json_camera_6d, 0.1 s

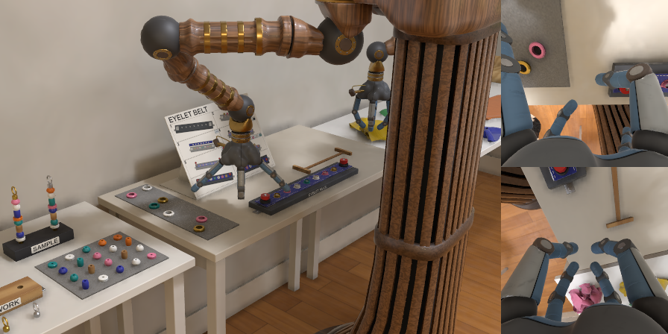R 470 -164 2533, -1 93 38, 25 -36 90, 42, tips 0 -31 179, 31 1 179, 0 31 179, -31 0 179. L -31 84 2074, -1 93 38, -3 -38 93, 55, tips 0 41 172, 146 0 157, 0 -34 164, -146 0 157. Base. Camera 942, 1 -93 -38
{"right": {"position": [0.470, -0.164, 2.533], "rotation": [-0.968, -0.103, 0.230, 0.252, -0.365, 0.896], "gripper": 0.042, "thumb": [0.000, -0.031, 0.179], "index": [0.031, 0.001, 0.179], "middle": [0.000, 0.031, 0.179], "ring": [-0.031, 0.000, 0.179]}, "left": {"position": [-0.031, 0.084, 2.074], "rotation": [-1.000, 0.002, -0.029, -0.028, -0.377, 0.926], "gripper": 0.055, "thumb": [0.000, 0.041, 0.172], "index": [0.146, 0.000, 0.157], "middle": [0.000, -0.034, 0.164], "ring": [-0.146, 0.000, 0.157]}, "base": [0.000, 0.000, 0.000]}

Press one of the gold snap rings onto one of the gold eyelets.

{"right": {"position": [0.470, -0.164, 2.533], "rotation": [-0.968, -0.103, 0.231, 0.253, -0.364, 0.897], "gripper": 0.041, "thumb": [0.000, -0.030, 0.178], "index": [0.031, 0.001, 0.179], "middle": [0.000, 0.031, 0.179], "ring": [-0.030, 0.000, 0.179]}, "left": {"position": [-0.039, 0.086, 2.069], "rotation": [-0.991, 0.041, -0.126, -0.132, -0.374, 0.918], "gripper": 0.046, "thumb": [0.000, 0.033, 0.166], "index": [0.146, 0.000, 0.157], "middle": [0.000, -0.031, 0.162], "ring": [-0.146, 0.000, 0.157]}, "base": [0.000, 0.000, 0.000]}
